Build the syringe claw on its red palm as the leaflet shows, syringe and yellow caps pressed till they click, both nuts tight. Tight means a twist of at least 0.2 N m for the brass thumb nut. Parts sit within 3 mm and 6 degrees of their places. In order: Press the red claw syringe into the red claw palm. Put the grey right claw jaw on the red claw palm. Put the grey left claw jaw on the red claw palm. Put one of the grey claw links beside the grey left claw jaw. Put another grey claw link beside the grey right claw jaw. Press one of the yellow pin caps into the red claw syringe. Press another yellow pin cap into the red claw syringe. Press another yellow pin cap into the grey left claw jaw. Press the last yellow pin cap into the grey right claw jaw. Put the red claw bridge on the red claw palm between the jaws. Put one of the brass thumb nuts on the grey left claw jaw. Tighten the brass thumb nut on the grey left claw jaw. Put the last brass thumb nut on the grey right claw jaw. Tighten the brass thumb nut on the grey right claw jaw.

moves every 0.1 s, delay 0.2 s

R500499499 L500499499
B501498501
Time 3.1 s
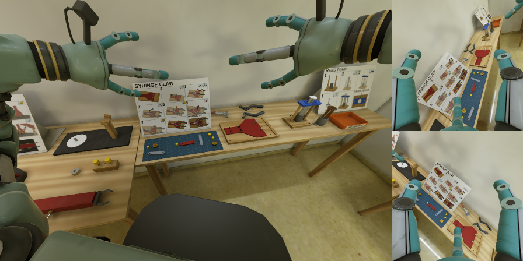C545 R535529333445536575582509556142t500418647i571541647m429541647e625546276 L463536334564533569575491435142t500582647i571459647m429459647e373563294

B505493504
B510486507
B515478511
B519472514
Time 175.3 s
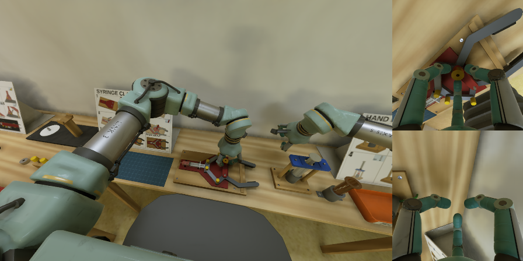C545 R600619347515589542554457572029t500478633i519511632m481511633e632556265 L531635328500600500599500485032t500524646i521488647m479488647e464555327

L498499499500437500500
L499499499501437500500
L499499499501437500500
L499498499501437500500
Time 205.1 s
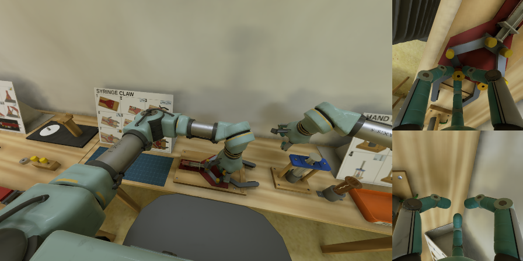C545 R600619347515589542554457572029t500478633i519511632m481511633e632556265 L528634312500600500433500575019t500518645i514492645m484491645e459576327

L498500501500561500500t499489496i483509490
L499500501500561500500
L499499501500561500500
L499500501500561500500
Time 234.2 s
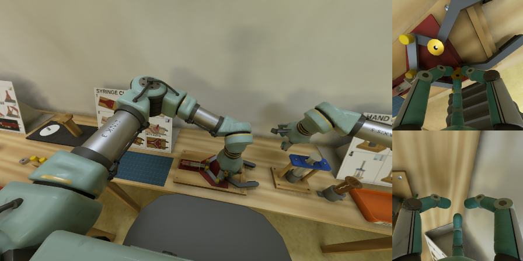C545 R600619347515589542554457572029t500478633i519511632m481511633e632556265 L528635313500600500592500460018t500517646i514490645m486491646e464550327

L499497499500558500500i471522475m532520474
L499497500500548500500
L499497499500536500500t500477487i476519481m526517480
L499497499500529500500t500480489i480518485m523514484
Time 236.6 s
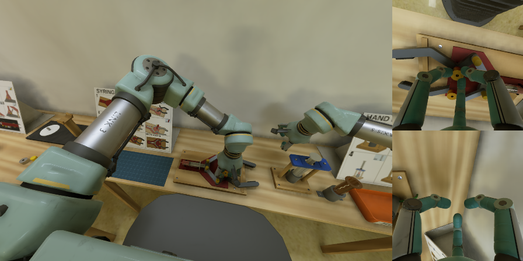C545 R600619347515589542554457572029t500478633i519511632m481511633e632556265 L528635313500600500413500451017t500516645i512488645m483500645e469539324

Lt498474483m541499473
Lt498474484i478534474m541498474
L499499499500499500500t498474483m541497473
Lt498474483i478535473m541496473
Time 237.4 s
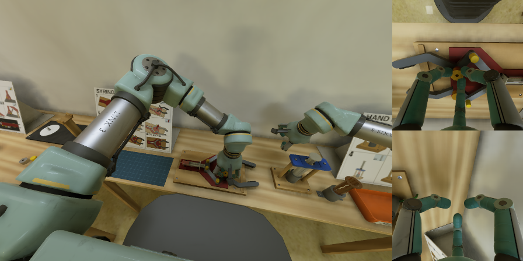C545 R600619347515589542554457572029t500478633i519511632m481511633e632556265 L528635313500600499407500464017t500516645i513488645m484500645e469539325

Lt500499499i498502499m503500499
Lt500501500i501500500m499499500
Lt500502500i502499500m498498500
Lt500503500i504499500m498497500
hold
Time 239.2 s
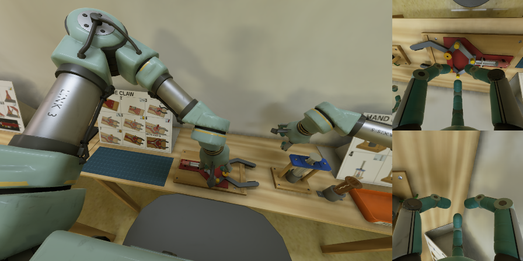C545 R600619347515589542554457572029t500478633i519511632m481511633e632556265 L514610311521595523409528469032t500524646i521488646m479488647e444516320

L488487497502500499500
L493493498501500500500
hold
L498498499
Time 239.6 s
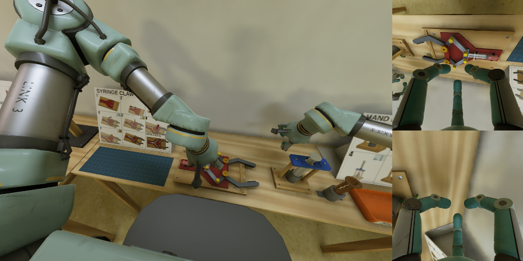C545 R600619347515589542554457572029t500478633i519511632m481511633e632556265 L508604309525593528410533471032t500524646i521488646m479488647e438512318

hold
hold
hold
hold
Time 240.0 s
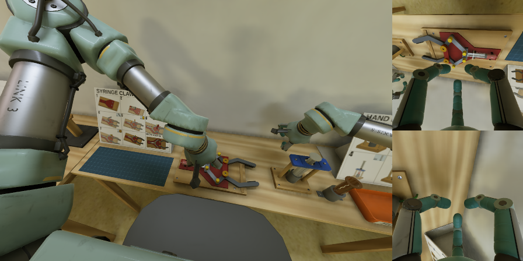C545 R600619347515589542554457572029t500478633i519511632m481511633e632556265 L507603309525593528410533471032t500524646i521488646m479488647e438512317

hold
hold
hold
hold
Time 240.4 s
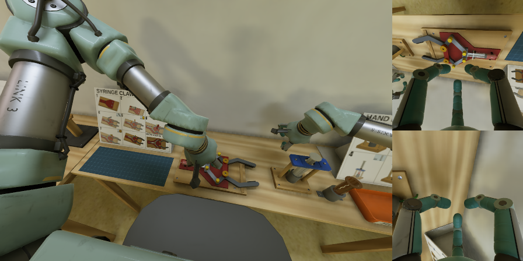C545 R600619347515589542554457572029t500478633i519511632m481511633e632556265 L507603309525593528410533471032t500524646i521488646m479488647e438512317

hold
hold
hold
hold
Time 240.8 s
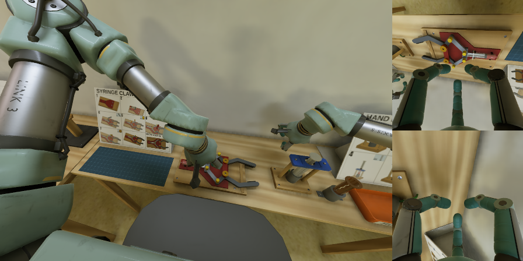C545 R600619347515589542554457572029t500478633i519511632m481511633e632556265 L507603309525593528410533471032t500524646i521488646m479488647e438512317

done
